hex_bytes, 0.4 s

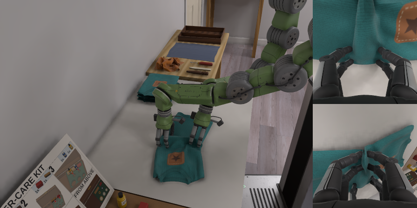R 128 886 958, -29 90 -33, -25 -40 -88, 4, tips 18 -10 144, 18 10 144, -18 11 144, -18 -7 143. L -3 893 998, 0 100 0, -31 0 -95, 60, tips 18 38 147, 18 -38 147, -18 -38 147, -18 38 147. Base. Camera 916, -3 57 82, 100 5 0

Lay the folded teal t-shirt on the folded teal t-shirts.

800800800800800800FFF8008008008008008008008008008008008007FF803850800800800855800800800800800800800800800800800800800800800
